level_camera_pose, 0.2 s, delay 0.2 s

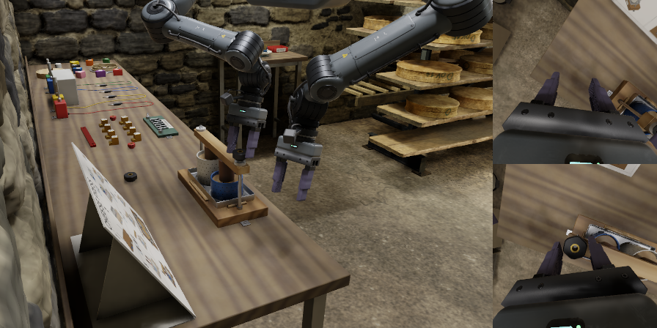R -10 445 1069, -17 95 -26, -84 0 55, 50. L 107 469 887, -19 95 -26, -80 0 61, 57. Base. Camera 653, 1 41 91, 100 -1 0
R498611517483595474416500555050 L527617472481595474420500561057 B500500500

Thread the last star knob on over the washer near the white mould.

R498610517483595474416500555053
